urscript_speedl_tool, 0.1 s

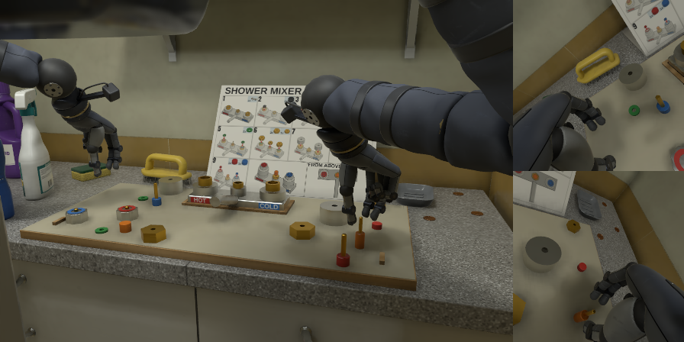R 173 255 667, -1 100 0, 82 1 58, 29, tips 15 25 124, 24 69 125, 6 70 125, -10 40 66, -21 39 60. L -336 225 897, 0 100 0, -21 0 -98, 43, tips 15 -18 125, 23 -76 126, 6 -76 125, -10 -40 66, -21 -39 59. Camera 335, 0 26 97, 100 1 0

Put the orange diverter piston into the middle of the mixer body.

speedl(in_tool([0.004, -0.006, 0.116, 0.00, 0.00, 0.00]), a=5) # right
rq_move(197) # right
set_thumb([0.000, 0.014, 0.000]) # right
set_index([0.000, -0.026, 0.000]) # right
set_middle([0.000, -0.021, 0.000]) # right
set_ring([0.000, 0.000, 0.000]) # right
set_little([0.000, 0.000, 0.000]) # right
speedl(in_tool([0.000, 0.000, 0.000, 0.00, 0.00, 0.00]), a=5) # left
rq_move(141) # left
set_thumb([0.000, 0.000, 0.000]) # left
set_index([0.000, 0.000, 0.000]) # left
set_middle([0.000, 0.000, 0.000]) # left
set_ring([0.000, 0.000, 0.000]) # left
set_little([0.000, 0.000, 0.000]) # left
